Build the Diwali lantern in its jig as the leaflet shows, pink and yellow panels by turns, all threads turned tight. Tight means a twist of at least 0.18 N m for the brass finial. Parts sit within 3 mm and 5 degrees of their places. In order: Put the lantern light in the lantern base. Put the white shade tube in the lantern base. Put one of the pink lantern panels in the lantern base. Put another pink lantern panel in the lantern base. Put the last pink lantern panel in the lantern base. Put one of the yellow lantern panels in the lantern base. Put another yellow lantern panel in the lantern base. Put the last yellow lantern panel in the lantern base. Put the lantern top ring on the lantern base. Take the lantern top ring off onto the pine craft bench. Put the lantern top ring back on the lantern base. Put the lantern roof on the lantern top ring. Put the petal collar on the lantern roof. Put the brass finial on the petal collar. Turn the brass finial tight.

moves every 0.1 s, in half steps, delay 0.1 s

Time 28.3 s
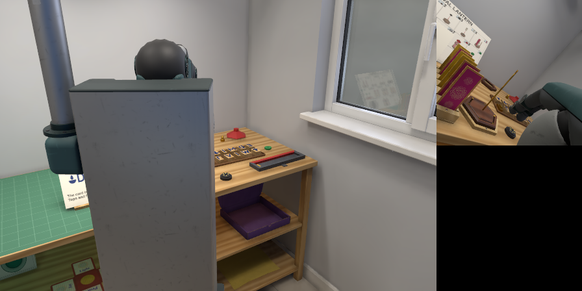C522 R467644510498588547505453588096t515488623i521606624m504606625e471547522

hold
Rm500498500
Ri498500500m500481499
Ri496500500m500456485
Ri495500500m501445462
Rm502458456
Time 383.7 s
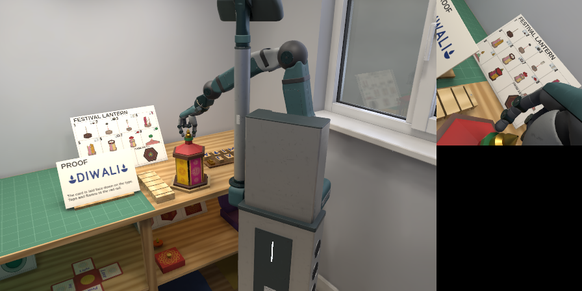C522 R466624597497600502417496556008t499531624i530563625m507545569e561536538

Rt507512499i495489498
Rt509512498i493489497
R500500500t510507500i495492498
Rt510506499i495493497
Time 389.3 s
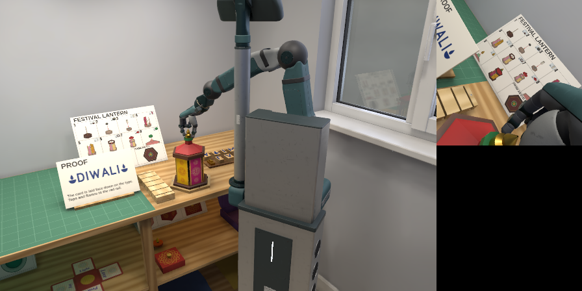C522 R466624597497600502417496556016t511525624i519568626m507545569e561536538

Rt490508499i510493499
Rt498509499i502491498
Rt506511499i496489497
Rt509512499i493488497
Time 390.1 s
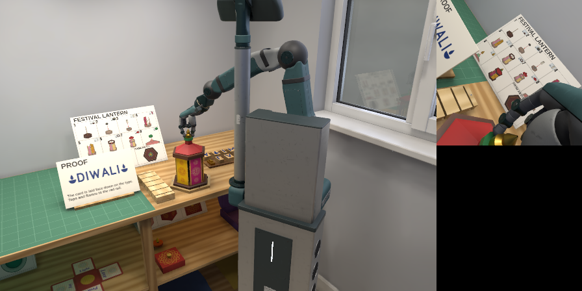C522 R466624597497600502417496556002t503534625i527559625m507545569e561536538

Rt512508497i494493496
Rt512509497i494492497
Rt512510497i495491497
Rt511511497i495490497
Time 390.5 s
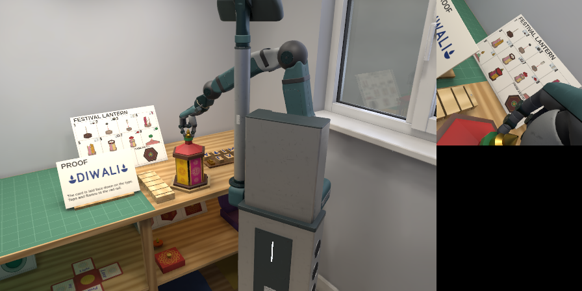C522 R466624597497600502417496556008t508531624i521563625m507545569e561536538

hold
Rt504499500i497502500
Rt502496500i499505500
Rt501496499i500505500
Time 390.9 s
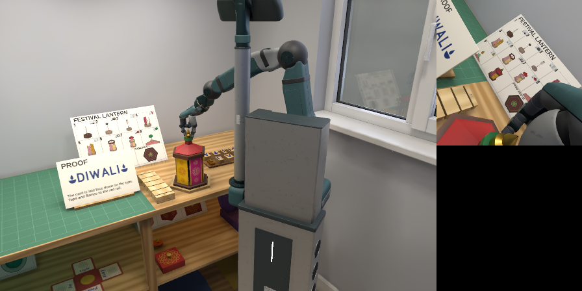C522 R466624597497600502417496556011t514528625i515565625m507545569e561536538

Rt496498499i504503499
Rt490501500i510499500
Rt486505500i514495500
Rt487507500i512493500
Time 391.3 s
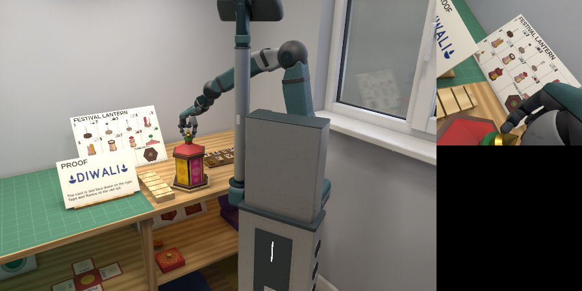C522 R466624597497600502417496556015t508526624i522568625m507545569e561536538

Rt494509499i505492499
Rt503511499i498490498
Rt509512499i494488497
Rt511508500i494491498
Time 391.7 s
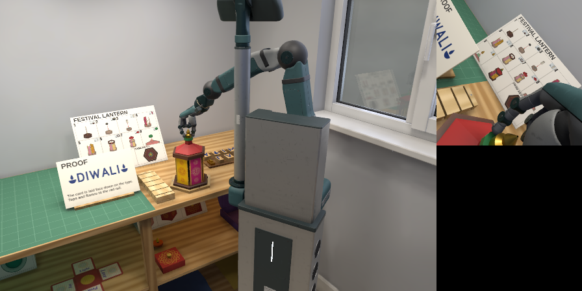C522 R466624597497600502417496556001t501535624i529558624m507545569e561536538

Ri495493498
Rt510507499i495493497
R500502500t511507498i495493497
Rt511507498i494493497
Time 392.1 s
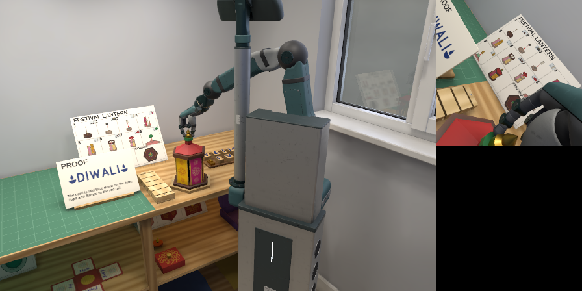C522 R466624597497600502417496556003t503534625i526560625m507545569e561536538

Rt512508497i494493497
Rt512509497i494492497
Rt512511497i495491497
Ri496490497
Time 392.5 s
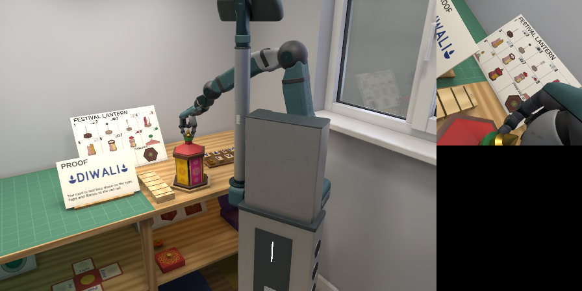C522 R466624597497600502417496556009t509530624i520563625m507545569e561536538

Rt505500500i496501500
Rt503498499i498504499
Rt502496499i500505499
Rt499497500i503504500
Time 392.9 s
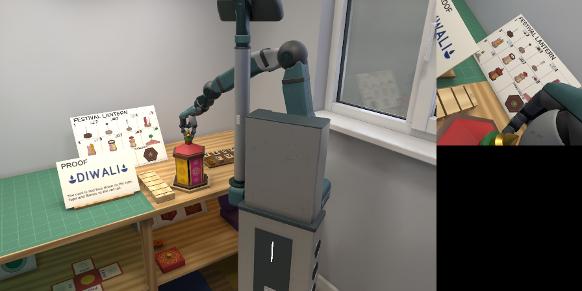C522 R466624597497600502417496556013t514528624i515566625m507545569e561536538

Rt493499500i508501500
Rt486504500i512497500
Rt486507500i513493500
Rt491508500i508493500
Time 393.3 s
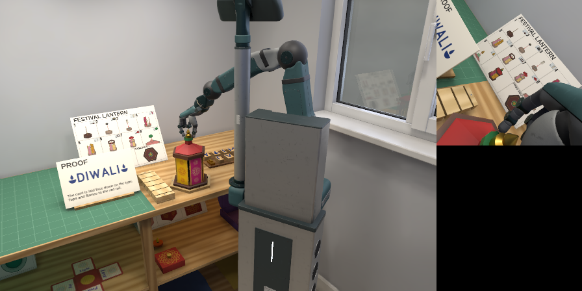C522 R466624597497600502417496556012t502528624i528566625m507545569e561536538

Rt500509499i501491499
Rt507512499i495489498
Rt509512499i493488497
Rt510507500i495492498
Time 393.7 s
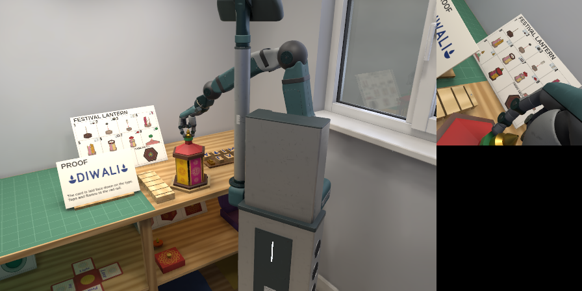C522 R466624597497600502417496556001t501535624i529558625m507545569e561536538

Rt510507499i495493497
Rt511507499i495493497
Rt511507498i494493497
Rt512508497i494493496
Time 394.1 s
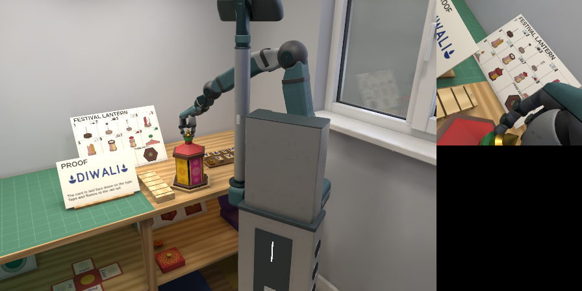C522 R466624597497600502417496556004t504533625i525560625m507545569e561536538

Rt512509496i494492496
Rt512510496i495491496
Ri496490497
Rt509512497i498490497
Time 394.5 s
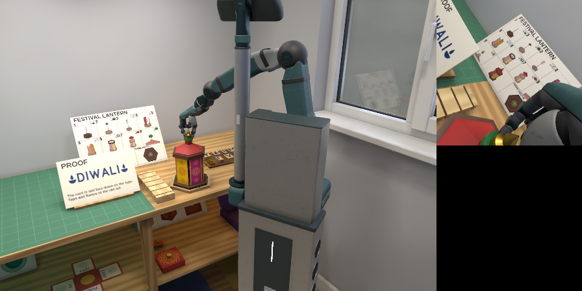C522 R466624597497600502417496556009t511530624i518563625m507545569e561536538

Rt503499500i498502500
Rt501496500i499505500
Ri501505500
Rt495498500i506503500
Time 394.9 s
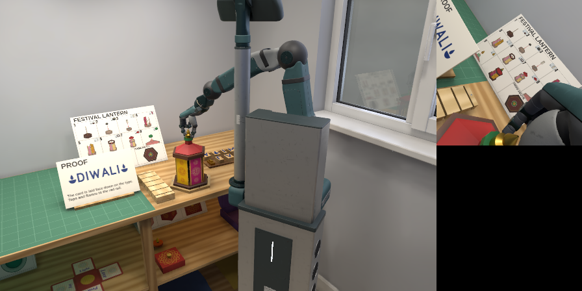C522 R466624597497600502417496556015t514526624i515568625m507545569e561536538

Rt489502500i511499500
Rt485506500i513494500
Rt489508500i510492500
Rt497509499i504492499
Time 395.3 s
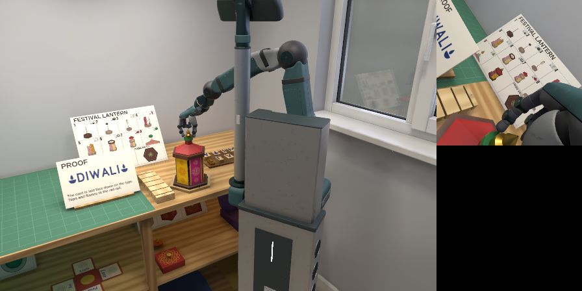C522 R466624597497600502417496556009t500530624i529564625m507545569e561536538

Rt505511499i497490498
Rt509512499i494488497
Rt510507500i495492498
hold
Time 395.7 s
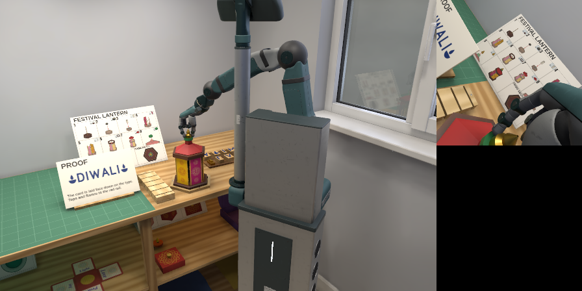C522 R466624597497600502417496556001t502535624i529558625m507545569e561536538

Rt509507499i496493497
Ri496493497
Ri496493497
Rt509508499
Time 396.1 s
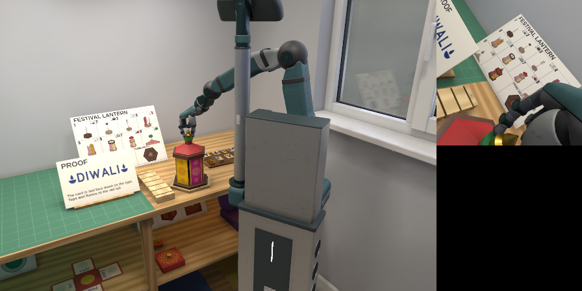C522 R466624597497600502417496556003t503534624i527559625m507545569e561536538

Ri496493497
Rt509508498
Rt509508498
Rt506510498i497491497
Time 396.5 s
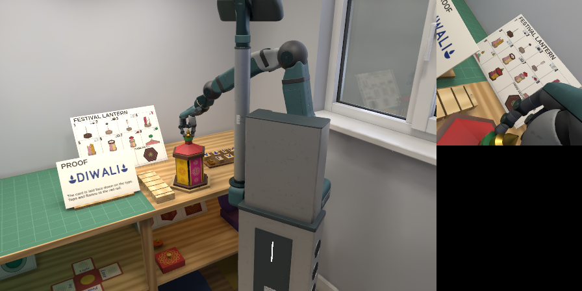C522 R466624597497600502417496556004t504533624i525560625m507545569e561536538

Rt502505499i499496499
Rt498498500i502503500
Rt498496500i503504500
Rt501495500i500505500
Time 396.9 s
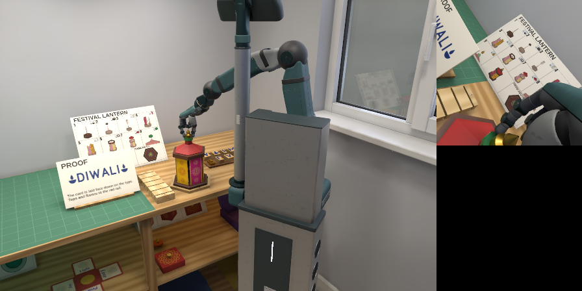C522 R466624597497600502417496556006t503532624i526562625m507545569e561536538

Rt506495500i495506500
Rt511495500i490505500
Rt511497500i490503500
Rt499500500i500499500m500500501
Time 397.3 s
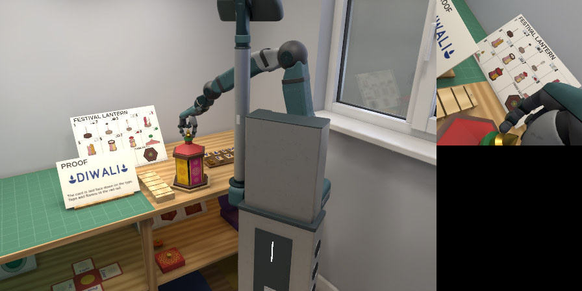C522 R466624597497600502417496556015t510526624i520569625m507545569e561536538

Rt502499500i497500500m500499504
Rt503499500m500499505
Rt505497500i497502500
Rt502498500i498502500
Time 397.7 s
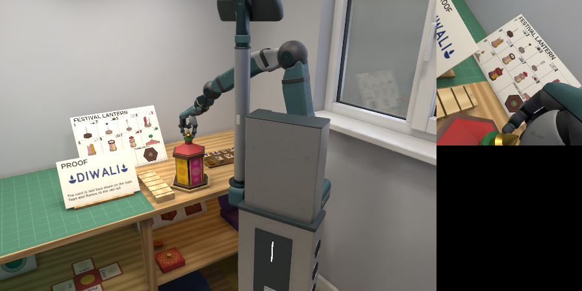C522 R466624597497600502417496556016t514525624i516569625m507544574e561536538

R502500499i499501500
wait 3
Rt500505500i500496500
hold
Ri500496500
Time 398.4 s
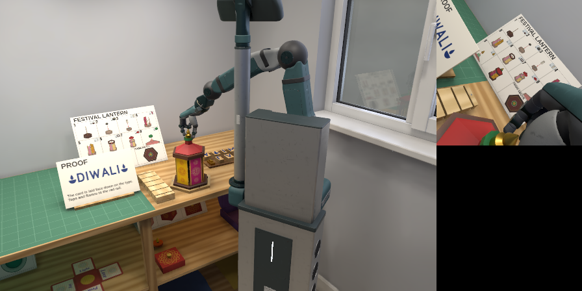C522 R466624597497600502417496556015t515526624i515569625m507544574e561536538

Rt500504500i500496500
Rt500499500i500496500
Rt500502500i500498500
Rt500506498i501495498m500500498
Rt501511497i502491497m500500497
Rm500500497
Ri502491498m500500497
Ri501491498m500500497
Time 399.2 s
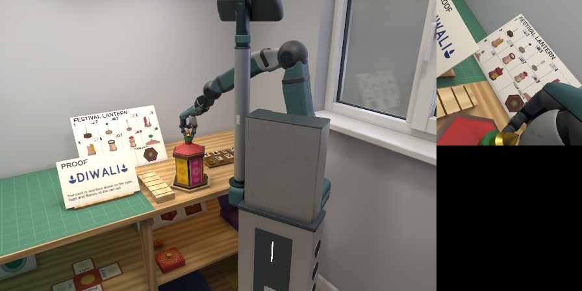C522 R467624597497600502417496556010t515529624i515565625m507544572e561536538

Rm500500497
Rm500500497
hold
Rm500500497
hold
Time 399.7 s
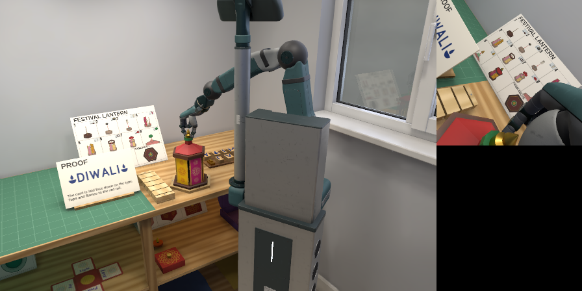C522 R467624597497600502417496556010t515529624i515565625m507544567e561536538

Rm500500497
hold
hold
Rm500501498
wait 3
Rt501506498i501494498m500500501
Rt500496500i500504500m500500502
Rt498495500i501505500m500499503
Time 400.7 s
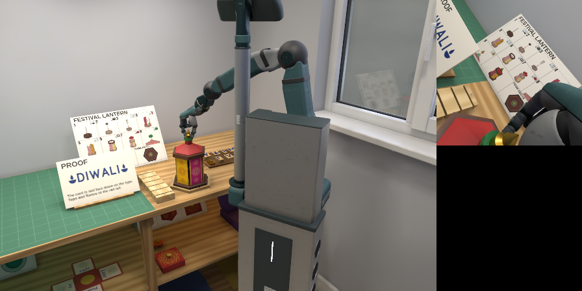C522 R466624597497600502417496556011t515529624i515565625m507545563e561536538

Rt493497500i506503500m500499503
Rt488502500i512499500m500500503
Rt485506500i514494500
Rt489508500i510492500m500500502
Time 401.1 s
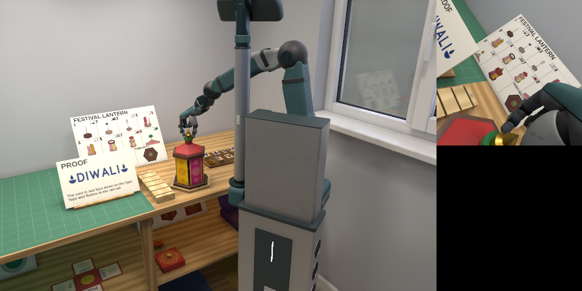C522 R466624597497600502417496556016t509526624i521569625m507544566e561536538

Rt497509500i503491499
Rt505511499i496489498
Rt510512499i494488497m500500501
Rt510507500i494492498
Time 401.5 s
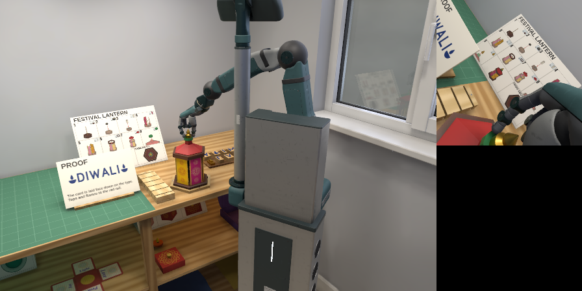C522 R466624597497600502417496556001t500535624i530559624m507544568e561536538

Rt510506500
Rt511506499i495493497
Rt511507498i494493497
Rt512508497i494493496
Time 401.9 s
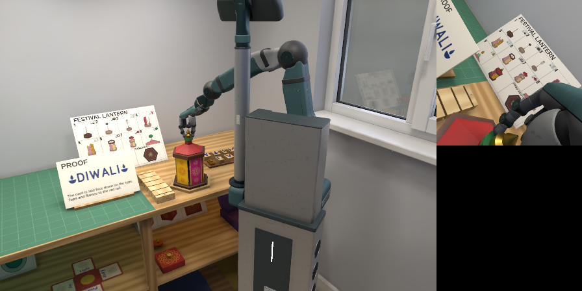C522 R466624597497600502417496556003t503534625i527560625m507544569e561536538

Rt512508496i493492496
Rt511510496i494491496m500500501
Rt510511496i495490497
Rt508511497
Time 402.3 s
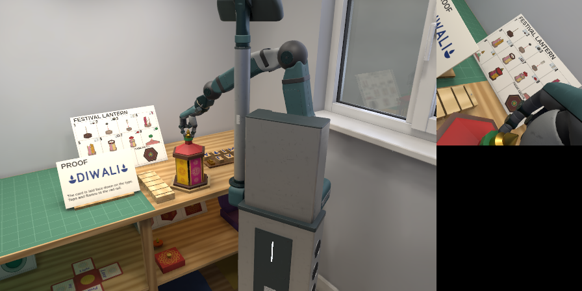C522 R466624597497600502417496556008t511530624i519564625m507544569e561536538

Rt504499500i498502500
Rt502495500i499505500
Rt501495500i499505500
Rt497496500i503503500
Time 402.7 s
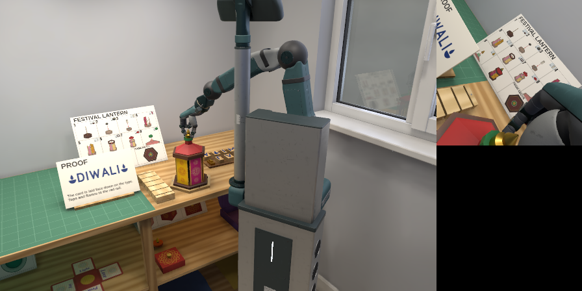C522 R466624597497600502417496556012t516528624i515566625m507544570e561536538

Rt489500500i509500500
Rt484505500i515495500
Rt485508500i514493500
Rt493509500i507492500
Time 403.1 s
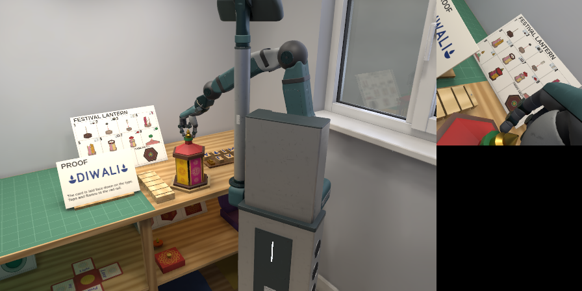C522 R466624597497600502417496556013t504527624i527567625m507544570e561536538

Rt502510499i499490498
Rt509512499i494488497
Rt511508499i494491497
Ri495493498
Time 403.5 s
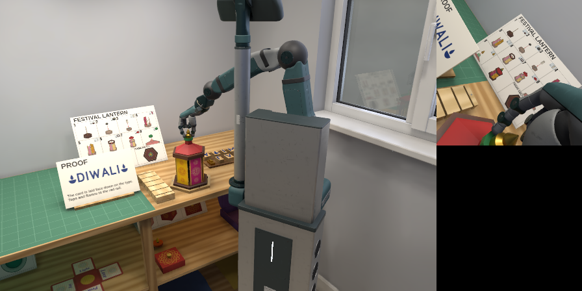C522 R466624597497600502417496556000t501536624i529558624m507544570e561536538

Rt509506499i495494498
Rt510506498i495494497
Rt511507498i494493497
Rt511508497i493493497
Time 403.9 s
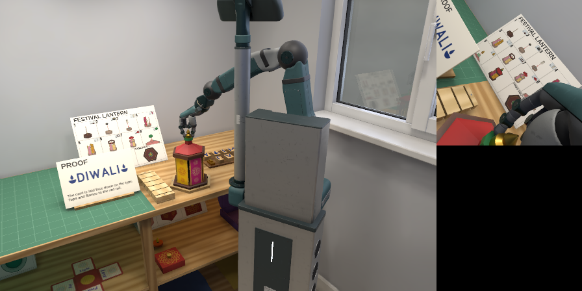C522 R466624597497600502417496556003t504534624i526560625m507544570e561536538

Rt511509497i493492497
Rt511510497i494491497
Rt510511496
Rt506499500i498502500
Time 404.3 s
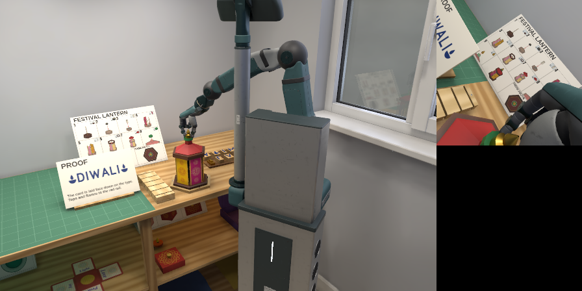C522 R466624597497600502417496555008t511530624i517563625m507544570e561536538

Rt504497500i499504500
Rt502495500i499506500
Rt499496500i501504500
Rt492498500i507502500
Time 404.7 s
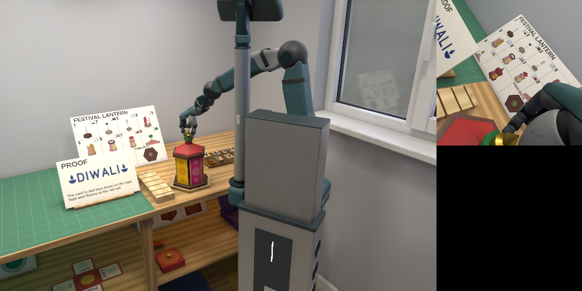C522 R466624597497600502417496556015t517526624i515568625m507544570e561536538

Rt486503500i513497500
Rt484507500i515493500
Rt489509500i510492500
Rt498510499i502491499
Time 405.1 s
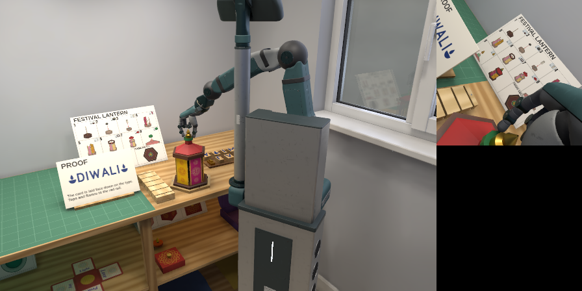C522 R466624597497600502417496556013t504527624i527567625m507544570e561536538

Rt506512499i495489498
Rt510512498i493488496
Rt510506500i495493498
Rt509506499i495493497
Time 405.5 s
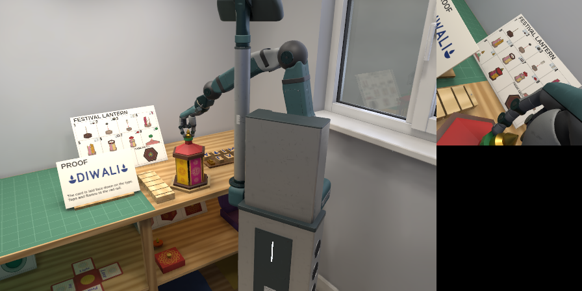C522 R466624597497600502417496556000t502536624i528558625m507544570e561536538

Rt510506498i495494497
Rt511506498i494494497
Rt512507498i493493497
Rt512508497i493493497
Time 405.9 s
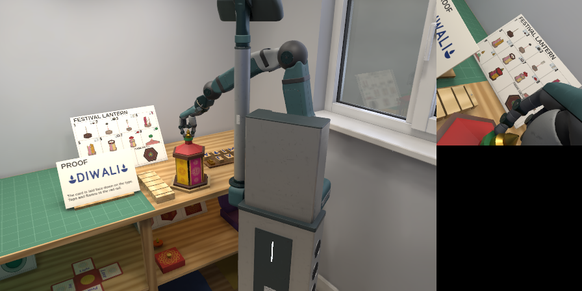C522 R466624596497600502417496556004t505533624i524561625m507544570e561536538

Rt512509497i494492497
Rt512510497i496491497
hold
Rt506498500i498503500
